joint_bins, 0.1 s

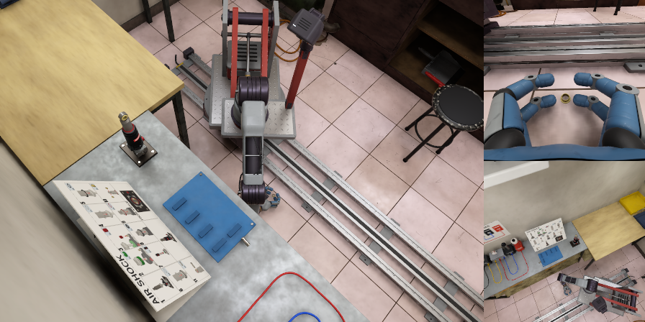R joints -2 113 73 -132 -65 85, 485 176 35, -67 66 -35, 70 71 0, 26, tips 18 -21 131, 18 21 131, -18 21 130, -18 -21 131. Torso joints 23. Base. Camera 1178 -112 1907, -43 5 -90, 0 100 6

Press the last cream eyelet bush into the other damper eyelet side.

126 130 126 129 128 128 52 128 128 128 128 128 128 128 128 128 128 128 128 128 128 128 128
